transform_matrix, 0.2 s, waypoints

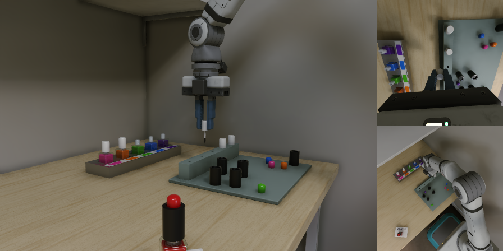R 613 -139 110, 0 0 -100, -100 -5 0, 17. Camera 239 583 225, 50 -85 -14, -86 -51 1
matrix: 0.051 -0.999 -0.004 0.613 -0.999 -0.050 -0.005 -0.139 0.004 0.004 -1.000 0.110; gripper: 0.017

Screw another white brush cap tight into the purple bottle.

matrix: 0.223 -0.975 -0.003 0.654 -0.975 -0.223 -0.005 -0.152 0.004 0.004 -1.000 0.112; gripper: 0.000
